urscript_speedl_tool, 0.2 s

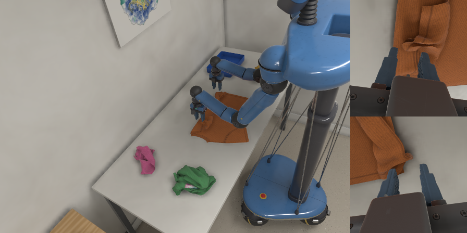R 114 1227 1577, 0 100 0, -83 0 55, 36. L -33 1222 1269, 1 100 0, 83 0 -55, 36. Base. Camera 2086, -11 68 73, 99 16 0

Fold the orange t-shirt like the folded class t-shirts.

speedl(in_tool([0.038, 0.031, 0.076, 0.00, 0.00, 0.00]), a=5) # right
rq_move(163) # right
speedl(in_tool([0.022, -0.014, 0.065, 0.00, 0.00, 0.00]), a=5) # left
rq_move(159) # left
set_base([0.000, 0.000, 0.00])
